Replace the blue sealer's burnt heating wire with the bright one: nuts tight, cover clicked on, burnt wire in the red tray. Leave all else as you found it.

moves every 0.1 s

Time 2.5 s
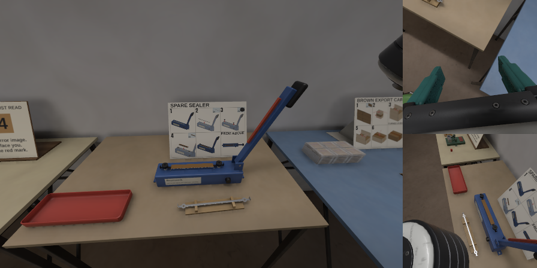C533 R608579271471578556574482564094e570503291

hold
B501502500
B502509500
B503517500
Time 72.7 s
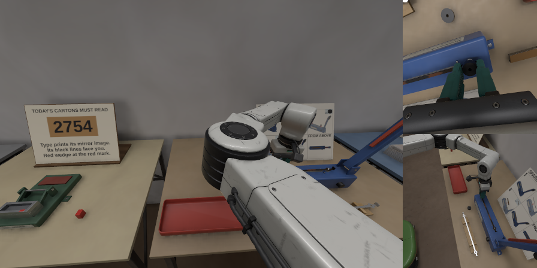C533 R576608344500600500400500495025e513541291

R500499500500442500500e500497500
R500499500500442500500
R500499500500442500500
R500498500500442500500e500499500
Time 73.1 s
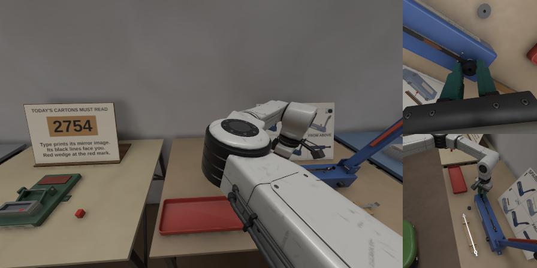C533 R576608344500600500438500422025e513541291

R500498500500442500500
R500498500500442500500e499496500
R500499499500442500500
R500498499500446500500
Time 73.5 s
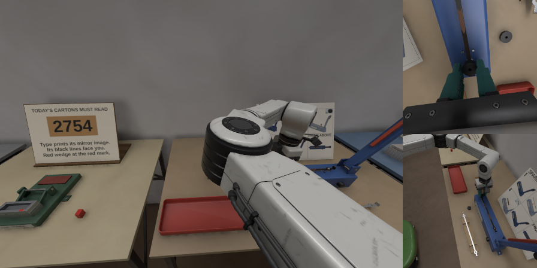C533 R576607344500600500518500402025e513539291

R500499500501466500500e499498500
R500500500500487500500
R500499500500498500500
hold
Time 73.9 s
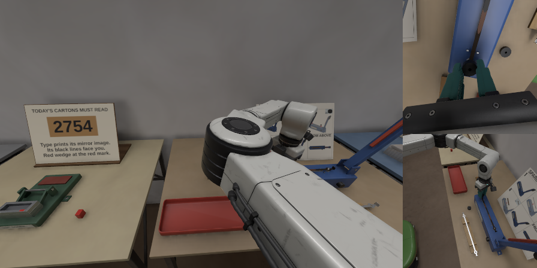C533 R576607344500600500547500412025e513539291

R500498499500501500500
R499492496500505500500
R496486491500513500500
R492489481500527500500
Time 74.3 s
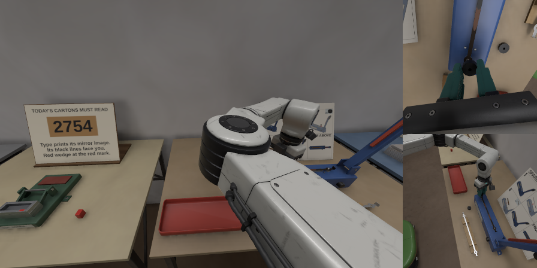C533 R575604342500600500539500408025e511538291

R488497471500540500500
R486501467500547500500e473495484
R486501467499549500500
R487505470499549500500
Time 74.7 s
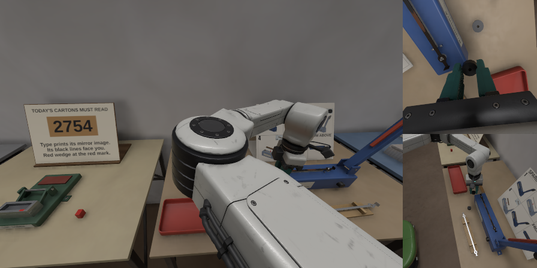C533 R570604329500600501476501403025e501536284

R489512476499549500500e483505488
R493520483500549501500
R497526490500549501500
R498532495500549500500e498518498
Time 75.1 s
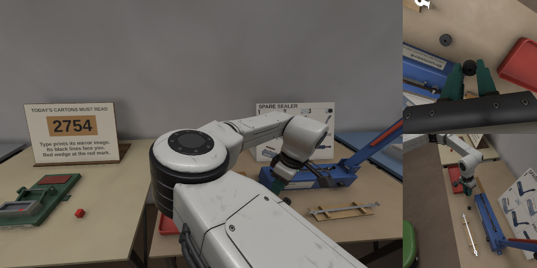C533 R566611322500600501417500444025e496540281

R499535499500547500500e501517500
R500531500500540500500e503516501
R501526500500531500500e503514501
R500518500500518500500e501508500
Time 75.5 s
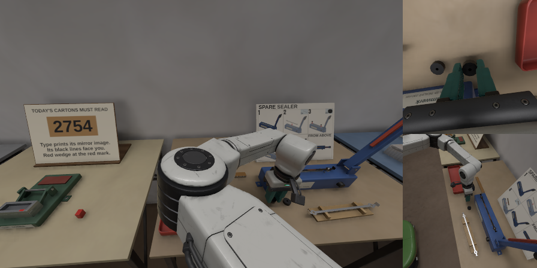C533 R566625321500600500400500499025e496548281

R500513500500507500500
R500506500
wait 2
R500500500500500500511
hold
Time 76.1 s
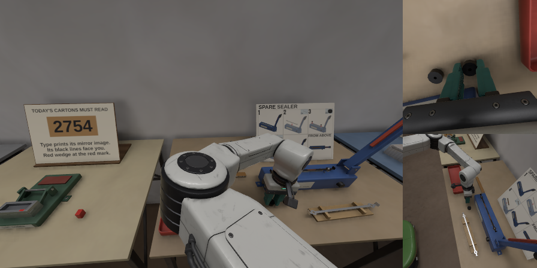C533 R566629321500600500400500505025e497550281

hold
hold
hold
hold
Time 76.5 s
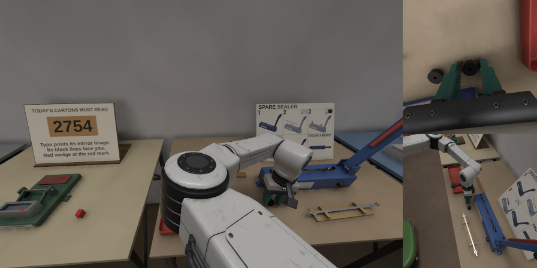C533 R566629321500600500400500505036e497550281

R500497500
R501488500499498500500
R503478501497494499500
R510471503492483497500
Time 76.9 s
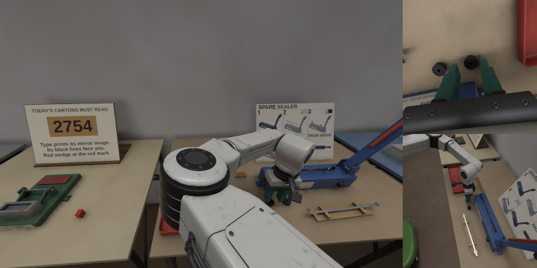C533 R567622322501600497400501498036e497548281

R517467506485471495500e513494510
R522466509482465494500
R524467511482463492500
R527472513483463490500
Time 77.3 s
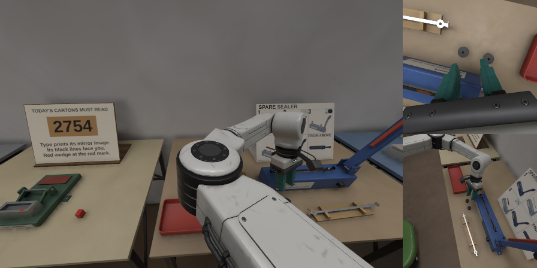C533 R577608326519595477414505449036e502547285

R531477515485463487500e508513504
R535483519487463485500e504517500
R537487522489463483500e502522498
R538490525491463482500e500526495
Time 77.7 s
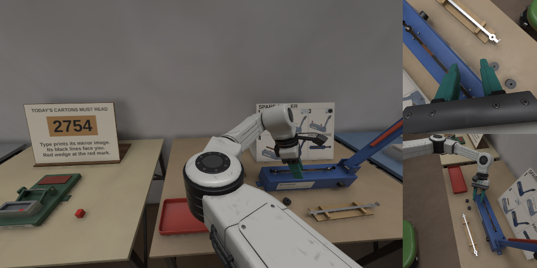C533 R591601334552583479455506411036e505554286

R538492527492464481500e499527493
R536497526493465482500e500530492
R532503524494469484500e501530491
R521512516497479489500e501525492
